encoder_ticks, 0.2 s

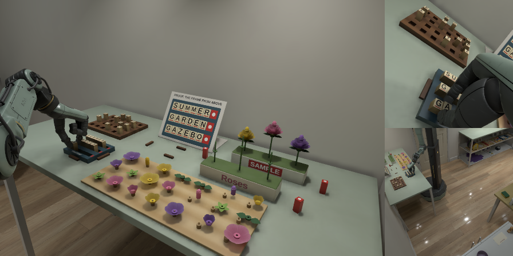R joints -95 -17 122 -30 -83 54, 139 348 46, -1 0 -100, 78 63 0, 2, tips 20 41 149, 21 70 150, 8 54 76, -13 51 67. Torso joints 693. Camera 351 -544 445, 22 90 -38, 97 -23 3
965,1852,3432,1707,1108,2668,2,20,41,149,21,70,150,8,54,76,-13,51,67,693

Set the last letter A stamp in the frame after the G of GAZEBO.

965,1851,3422,1706,1117,2673,0,21,55,144,23,57,145,8,53,76,-13,50,68,693
